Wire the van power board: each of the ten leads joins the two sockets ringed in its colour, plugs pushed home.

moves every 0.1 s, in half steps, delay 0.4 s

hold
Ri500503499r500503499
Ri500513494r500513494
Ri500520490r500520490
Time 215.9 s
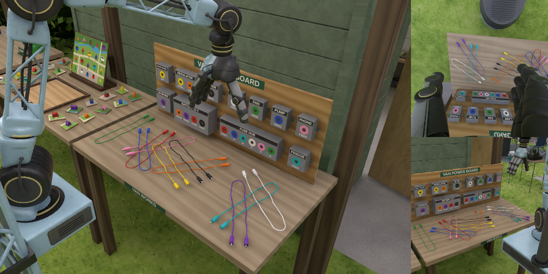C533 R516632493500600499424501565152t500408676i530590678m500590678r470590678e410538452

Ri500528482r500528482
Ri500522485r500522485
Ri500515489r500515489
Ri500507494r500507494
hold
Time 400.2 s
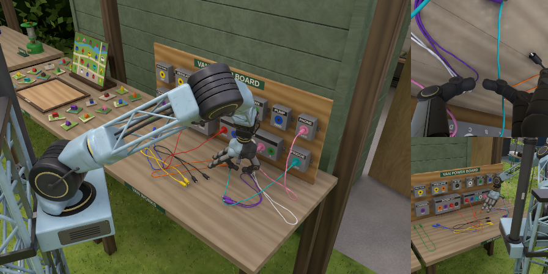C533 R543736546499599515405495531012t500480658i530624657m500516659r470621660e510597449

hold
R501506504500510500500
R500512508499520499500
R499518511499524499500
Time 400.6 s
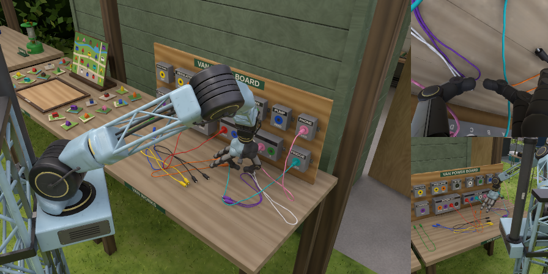C533 R545737548500599515405495531013t500481658i530624657m500517660r470625657e511599451

R501520510500524500500
R501522510501522499500
R502524509499522499500
R500524508499514499500
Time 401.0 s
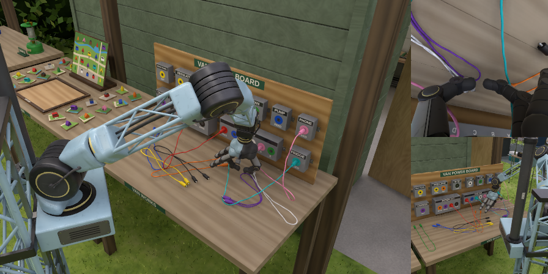C533 R545739549502599514408496540013t500481658i530624657m500517660r470625656e511599453

R500524503500506500500
R501520499
R501512499
R499508501
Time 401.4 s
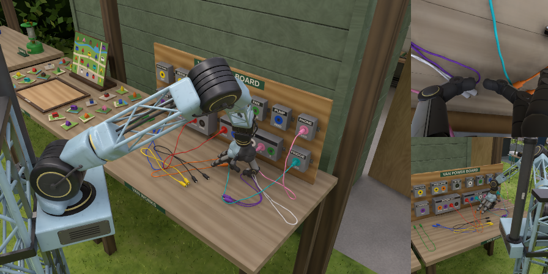C533 R545743551504599514416496554013t500481658i530624657m500517660r470625656e510598460

hold
R499506501500500500500t500501501m500499500
Rt500504501m500495500
hold
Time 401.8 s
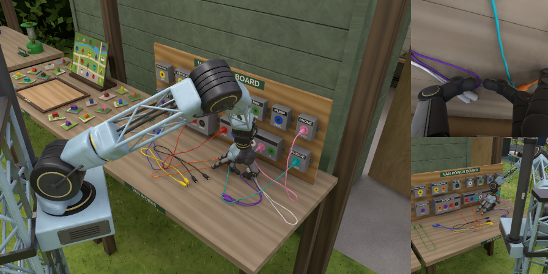C533 R545747551504599514417496555012t500481657i530624657m500517660r470625656e511600462

hold
Rt500503501m500496500
Rm500496500
Rt500503501m500496501
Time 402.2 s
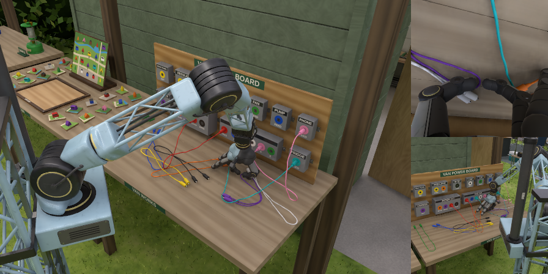C533 R545747551505599514417496556008t500483657i530624657m500515660r470625656e510600462

Rt500503501m500496501
Rt500503501m500496501
Rt500503501m500495500
Rt500504501m500495500
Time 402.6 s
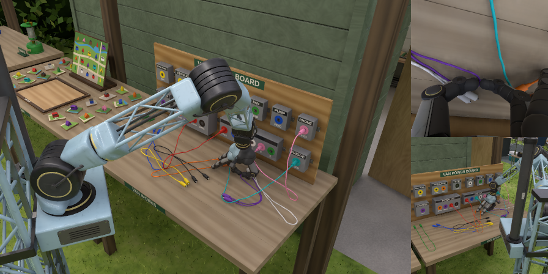C533 R545747551505599514417496556000t500486657i530624657m500510659r470625656e510600463

Rt500501500m500497499r500499501
Rt500503498i500495504m500493496r500495505
Rt500506496i500493506m500488493r500493506
Rt500507496i500493506m500487493r500493506
Ri500492506r500492506
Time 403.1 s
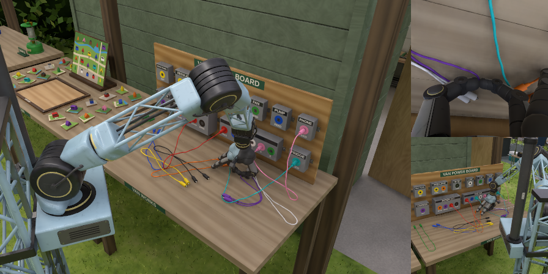C533 R545746551505599514417496556000t500489658i530624657m500508661r470625656e510600462

Ri500492506r500492506
Ri500492506r500492506
Ri500492506r500492505
Rr500492505
